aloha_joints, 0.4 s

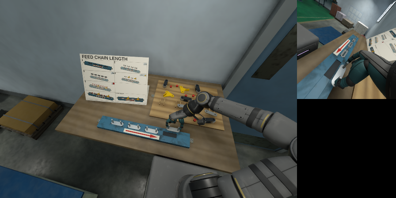R joints 68 52 83 123 -15 55 -62, 329 113 923, -26 -1 -97, -1 100 -1, 38, tips 13 4 104, 13 71 105, 5 37 57. Torso joints 537. Base. Head 13 50. Camera 14 176 1504, 62 14 -77, 23 -97 0
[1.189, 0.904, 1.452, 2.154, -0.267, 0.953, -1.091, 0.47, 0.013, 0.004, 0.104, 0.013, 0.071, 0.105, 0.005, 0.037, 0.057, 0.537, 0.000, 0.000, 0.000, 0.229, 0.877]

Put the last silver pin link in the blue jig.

[1.241, 0.869, 1.514, 2.267, -0.246, 0.878, -1.053, 0.28, 0.013, 0.008, 0.104, 0.013, 0.065, 0.105, 0.005, 0.037, 0.057, 0.537, 0.000, 0.000, 0.000, 0.229, 0.877]
